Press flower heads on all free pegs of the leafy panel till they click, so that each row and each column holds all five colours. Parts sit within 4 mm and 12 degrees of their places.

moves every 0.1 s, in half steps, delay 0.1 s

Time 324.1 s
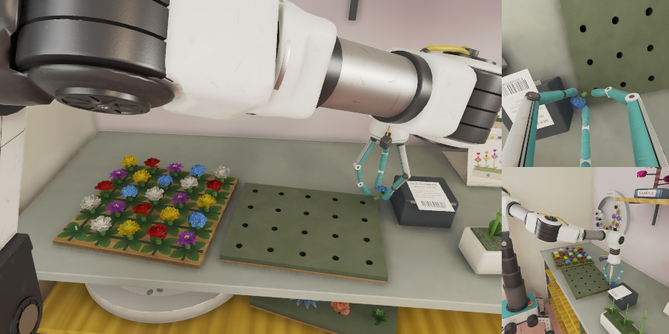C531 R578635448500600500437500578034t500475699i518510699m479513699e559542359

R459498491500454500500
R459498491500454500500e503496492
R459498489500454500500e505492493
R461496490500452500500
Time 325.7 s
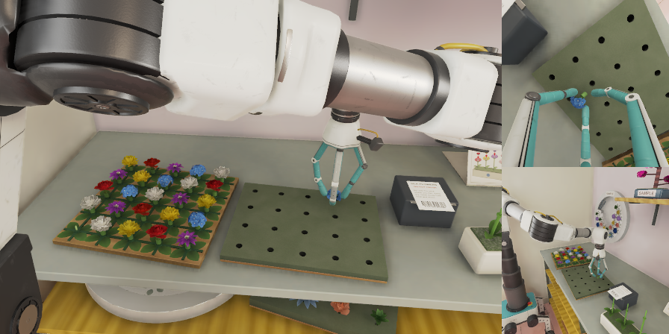C531 R551636443500600500404500471033t500475699i517510699m480512699e562540354

R479508495500454500500
R486508496500456500500
R494504497500470500500
hold
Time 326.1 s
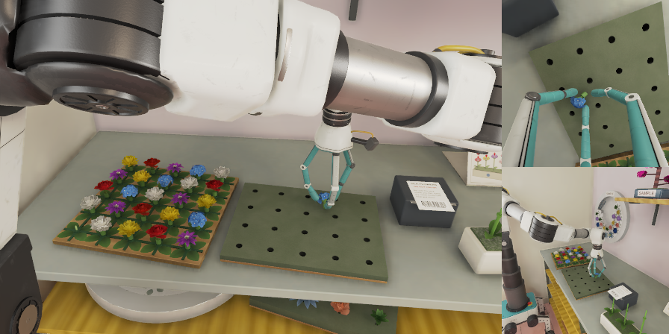C531 R547638442500600500416500446033t500475699i517510699m480512699e562541354

R498498500502496500500
hold
Rt500503500m501497500
Rt500502500m501498500
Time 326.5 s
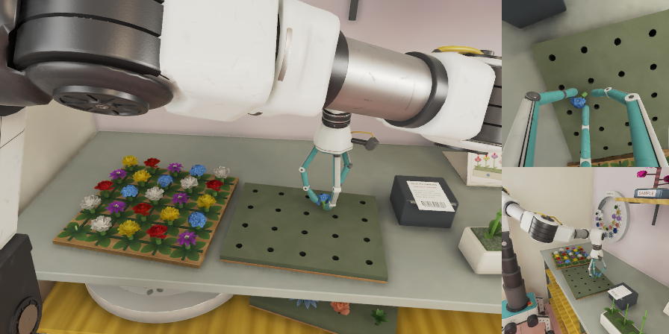C531 R547638442500600500420500440033t500475699i517510699m480512699e562541354

Rt500501500m501499500
Rt500499500m500500499
Rt500498500i501501500m499500500
Rt500497500i502501500m498501500
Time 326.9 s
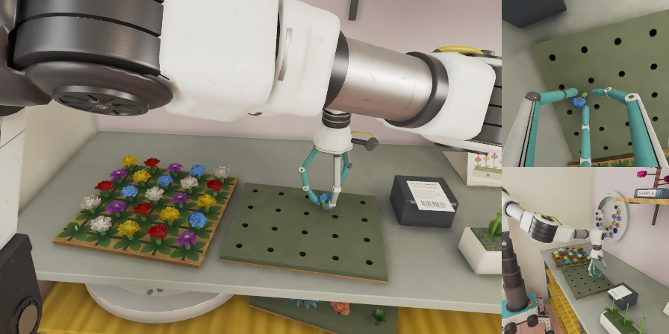C531 R547638442500600500420500440033t500475700i517510699m480513699e562541354

Rt500497500i503502500m498501500
hold
Rt500500499i504502500
Rt500499499i505503500m497501500
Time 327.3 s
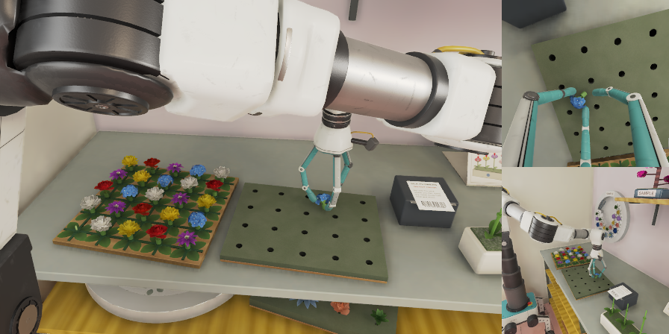C531 R547638442500600500420500440039t500471700i520512699m478514699e562541354

Rt500498500i505503500
Rm497501500
hold
Rt500497500i503501500m497502500
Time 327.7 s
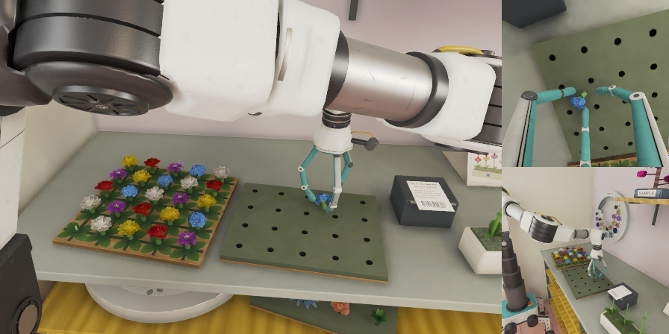C531 R547638442500600500420500440047t500470699i526515699m474515699e562541354

Rm497502500
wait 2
R498496498t500499500i502501500m499501500
R498492498
R498484500500502500500
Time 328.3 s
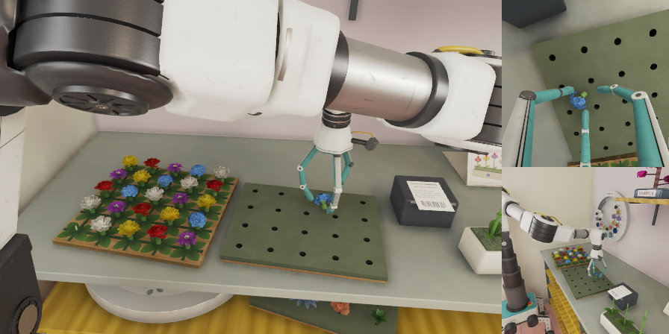C531 R547638442500600500420500440054t500466699i529517699m471517699e562541354

R496474501500514500500
R495466505500528500500
R494460509500538500500e501488508
R494458513500542500500e498490512
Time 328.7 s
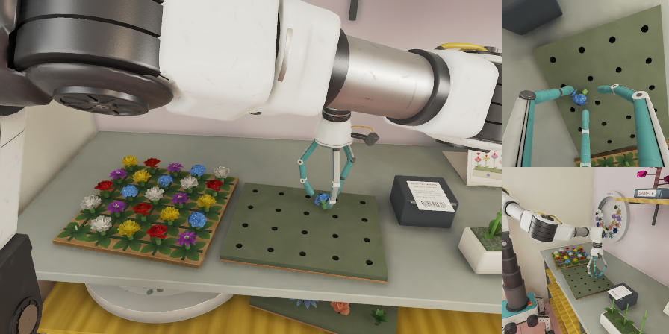C531 R547634443500600500414500449055t500466699i530517699m471517699e562540354

R494460515500542500500e498490514
R494468515500542500500
R494476511500542500500
R495484507500540500500
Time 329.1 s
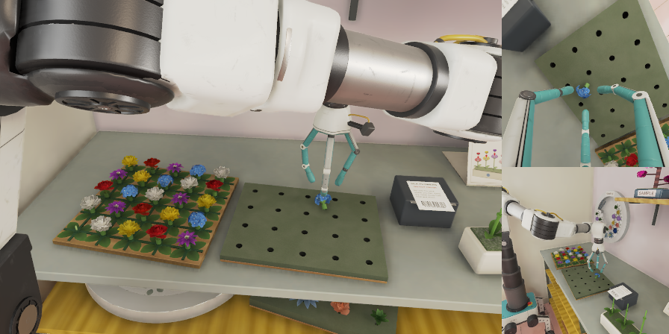C531 R546628445500600500404500473055t500466699i530517699m471517699e562538356

R498490502498526500500
hold
R498496498500504500500
hold
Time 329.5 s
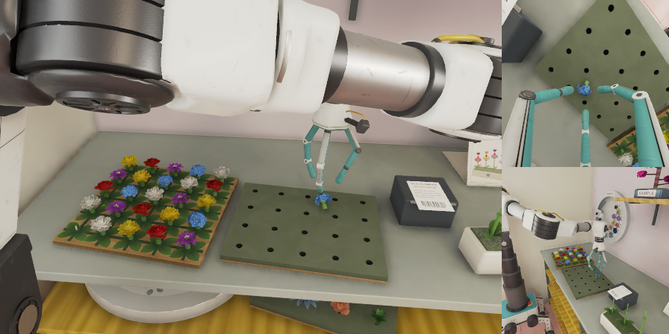C531 R546627446500600500401500488055t500466699i530517699m471517699e561538357

hold
hold
hold
R498496500500508498500
R498496500500518498500
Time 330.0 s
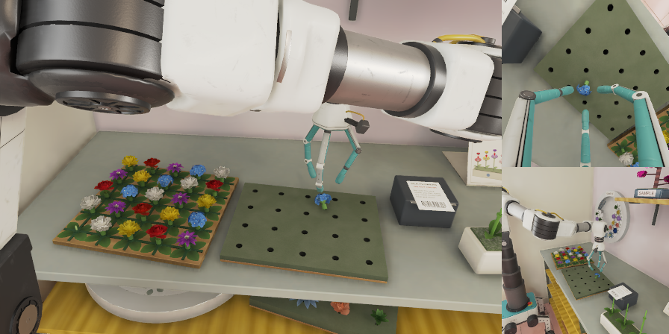C531 R546627446500600500401500489055t500466699i530517699m471517699e562538356

R498496500500530500500
R500496500500538500500
R502498502500542500500
R500498502500542500500
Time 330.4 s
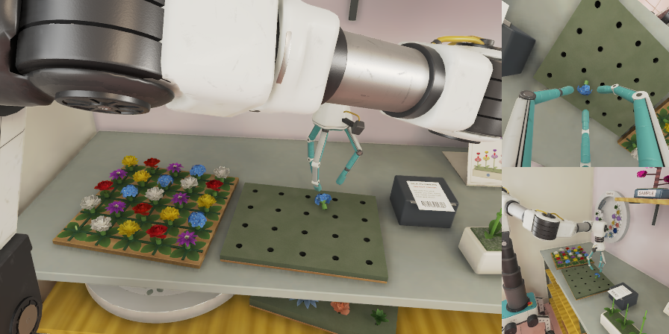C531 R546627446500600500400500507055t500466699i530517699m471517699e561538357

R498500502500536500500
R498498500500530500500
hold
R498498498500508500500
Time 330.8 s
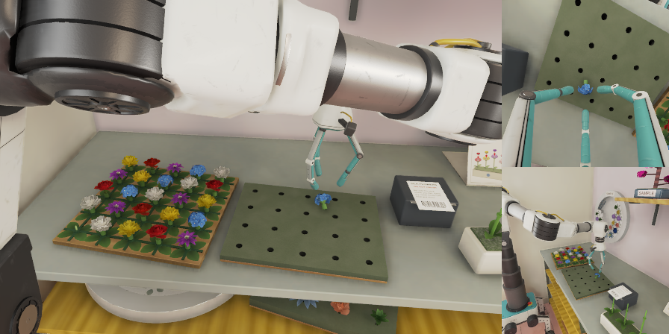C531 R546627447500600500404500530055t500466699i530517699m471517699e561539357

R496498497
hold
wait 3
R496510501496500497500
R495526505492498497500
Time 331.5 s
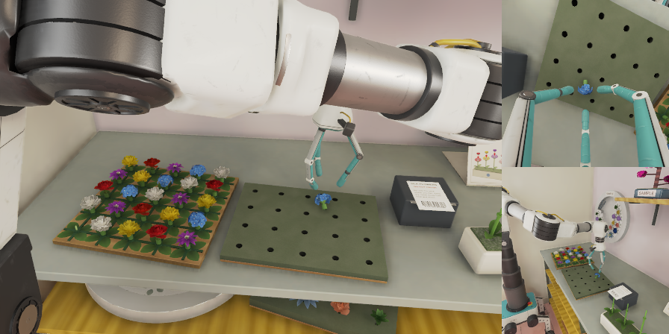C531 R546627447500600500405500530055t500466699i530517699m471517699e561539357

R495544505488498496500
R497552504488498498500
R496548499488498496500
R496538497488498496500
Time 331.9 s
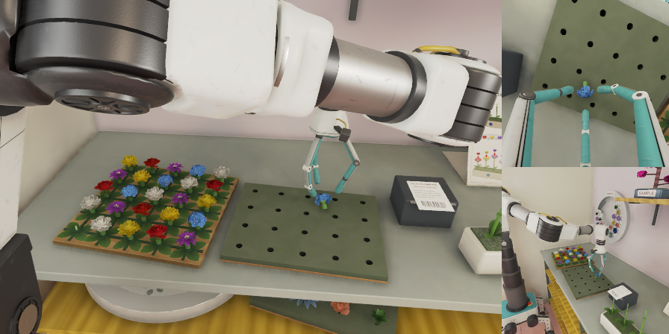C531 R546634448501600494404503529056t500466699i530517699m471517699e557543362

R496526497488498496500
R498516498488498496500
R498508498
hold
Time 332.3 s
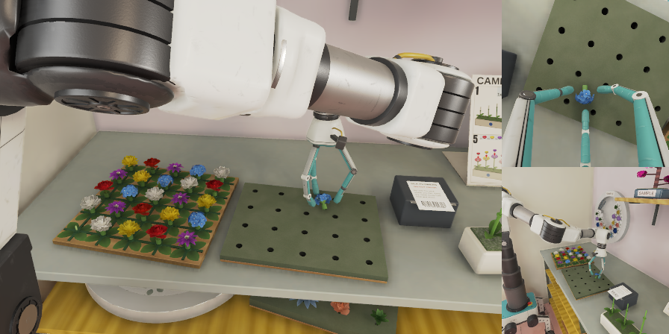C531 R546640447504599486404507527056t500466699i530517699m471517699e553547368

hold
R498496498500500500500t500502500i498499500m502499500
Rt500503500i497498500m503498500
hold
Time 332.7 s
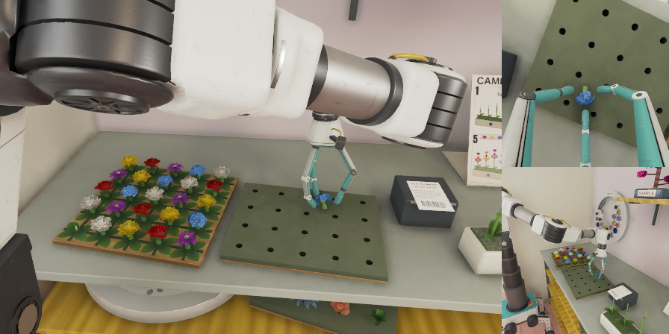C531 R546641447504599485404508527054t500467699i529517699m471517699e553547368

Rt500501500i500500501m501499500
Rt500503500i497499500m503498500
Rt500502500i499499500m501499500
Rt500502499i497498499m503498499
Rt500503499i496498499m503498499
Rt500503500i497499500m502499500
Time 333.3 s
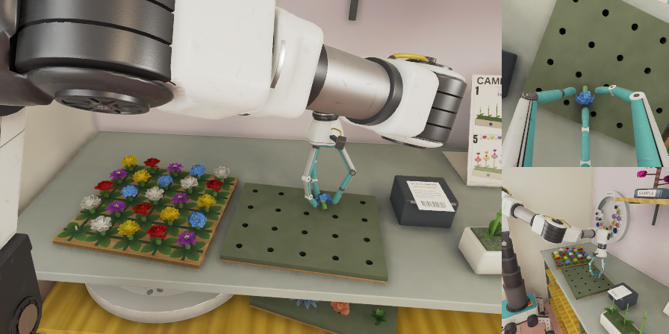C531 R546641447504599485404508527044t500471699i525514699m476514699e553547368

Rt500501500i498499500m502499500
Rt500500501i500500501m500500501
Rt500501500i498498500m502499500
Rt500502500
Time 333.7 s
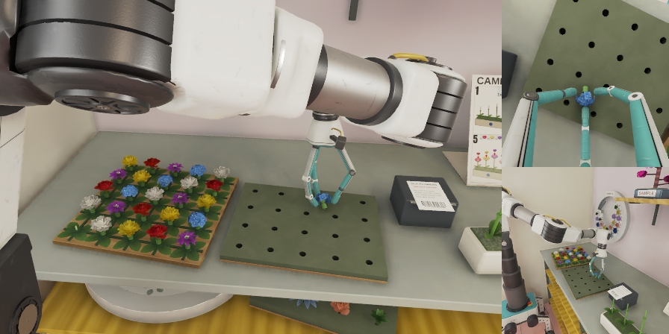C531 R546641447504599485404508527040t500473699i523513699m477513699e553547368

Rt500499500i500500501m500500501
Rt500502500i497499500m503498500
Rt500501500i499500500m501499500
Ri497498499m503499499
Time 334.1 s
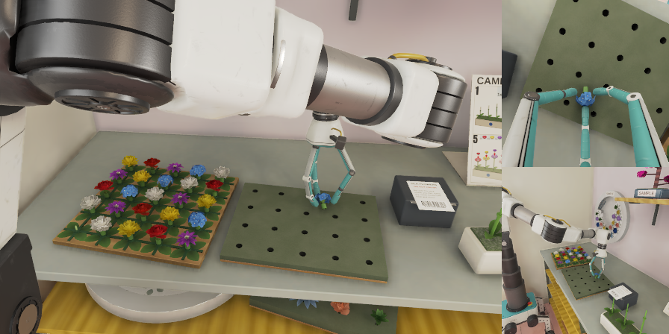C531 R546641447504599485404508527035t500475699i520512699m480512699e553547368

Rt500502500i497498499m503498499
hold
hold
Ri498499500m503498500
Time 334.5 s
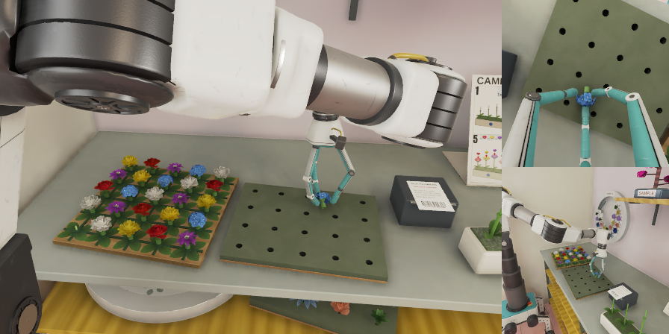C531 R546641447504599485404508527032t500476699i518510699m481511699e553547368

Rt500502500
hold
hold
Rt500502499m503497499
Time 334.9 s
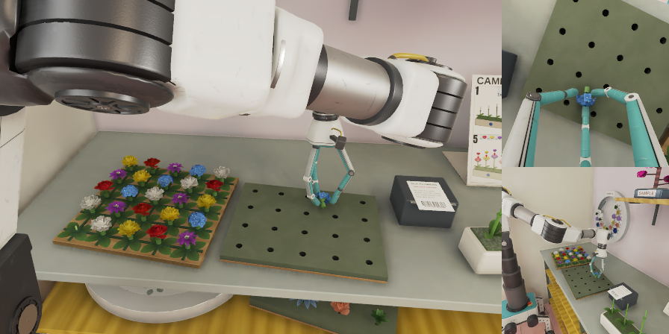C531 R546641447504599485404508527031t500476699i517510699m481511700e553547368

hold
hold
hold
R496494499
hold
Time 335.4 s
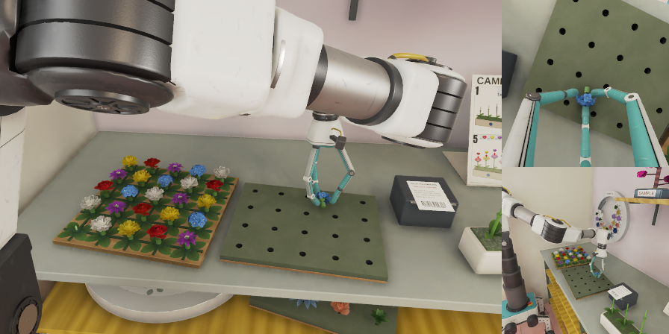C531 R546641447504599485404508527030t500477699i517510699m482511699e553547368

hold
R498496498
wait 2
R498496498t500502500i498499500m504497499
Rt500503500i497498500
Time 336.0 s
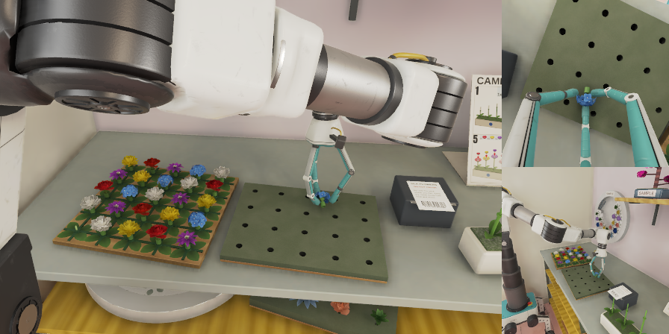C531 R546640447504599485404508527030t500477699i517510699m482511699e553546368

Rm504496498
hold
R498494498t500503499i498500499m504496498
Rm504496499
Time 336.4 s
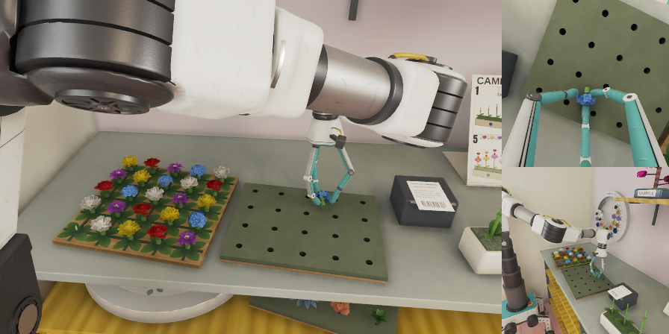C531 R546640447504599485404508527028t500477699i516508699m482511699e553546368

hold
hold
R498482498508500501500
R499468496517500505500
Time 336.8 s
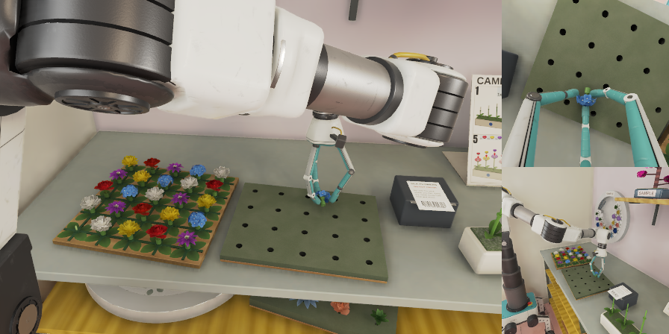C531 R546639447504599486404507527027t500478699i515509698m483511699e553546368

R499462492523502506500
R500466490523502506500
R497478493515500505500
hold
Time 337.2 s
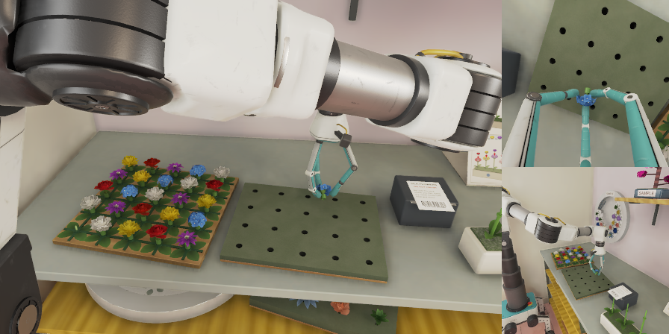C531 R546634447501600498404501529027t500478699i515509698m483511699e558543360

hold
hold
R498496498
hold
hold
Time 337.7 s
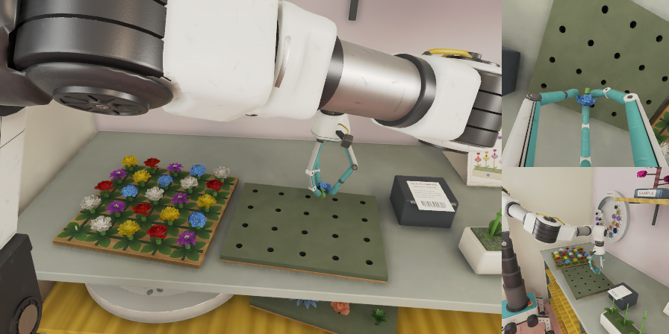C531 R546634447500600500404500528027t500478699i515509698m483511699e560542358

hold
R500498500i499500500m503495499
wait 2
Rt500503500i498499500m505496499
hold
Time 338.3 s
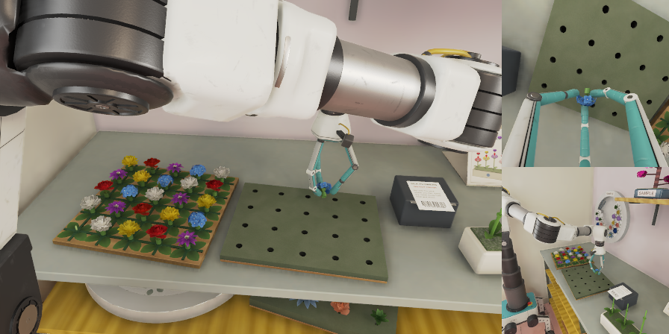C531 R546634447500600500404500528026t500479699i515509699m483508699e560542358

hold
R498490498m504498498e502490500
R496480497i497499499
R494466497
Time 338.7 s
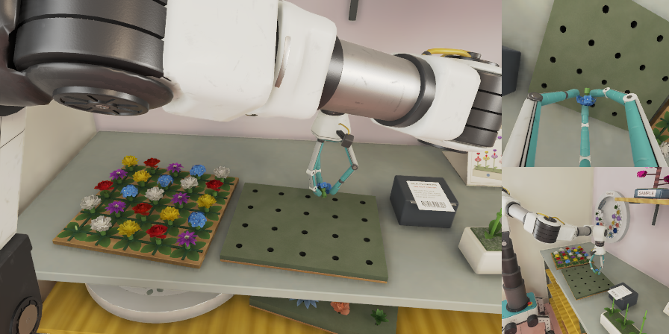C531 R546633447500600500404500528025t500479699i515508699m484509699e560542358

R488458498500498500500
R474458496500486500500
R454464495500470500500
R440474492500458500500
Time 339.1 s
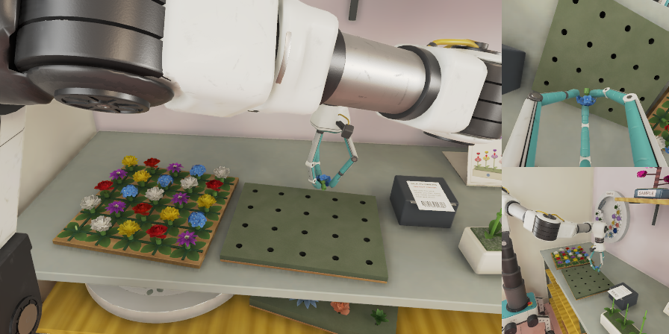C531 R544627447500600500403500526025t500479699i515508699m483509699e561539358

R435482492500454500500
R433490491500454500500m505498499
R431494491500454500500
R433498491500454500500
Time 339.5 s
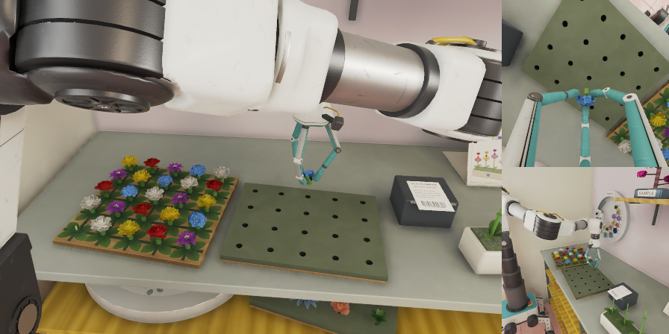C531 R534624446500600500400500499025t500479699i515508699m484509699e560539359

R433502491500454500500
R433510491500454500500
R436518492500454500500
R450524494500454500500
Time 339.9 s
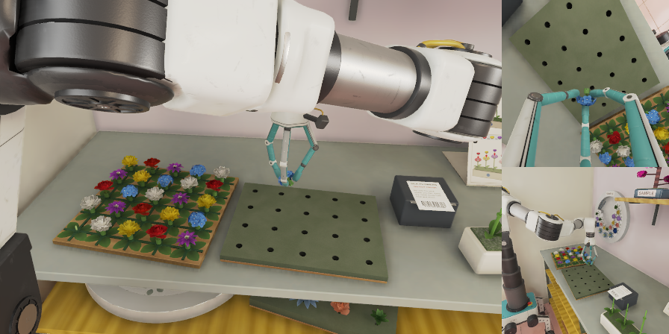C531 R522625445500600500404500471025t500479699i515508699m484509699e558541361

R464526496500456500500
R480522497500462500500
R490516498502470500500
R496508497502480500500
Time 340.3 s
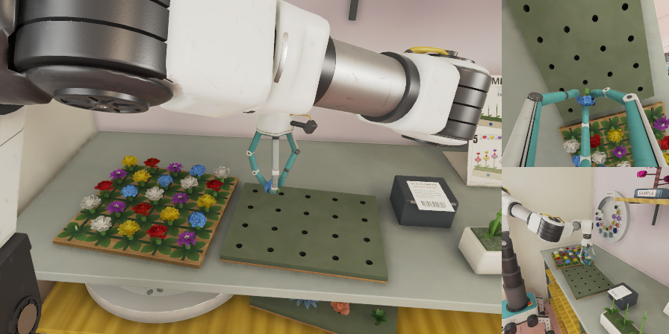C531 R515630444500600500416500446025t500480699i515508699m484509699e556544363

R496502497
Ri498500499
hold
hold
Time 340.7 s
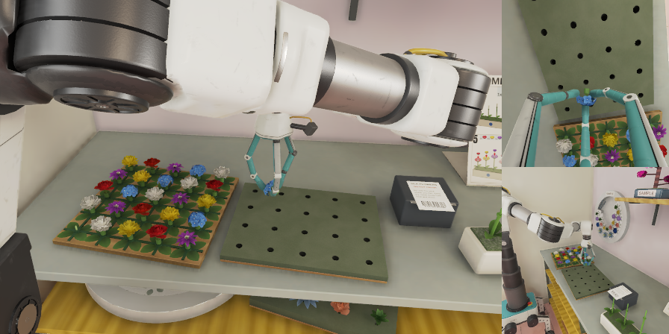C531 R515631444500600501421500439024t500480699i515508699m484509699e556544363

hold
hold
R503500496506500515500
R509504493512498528500
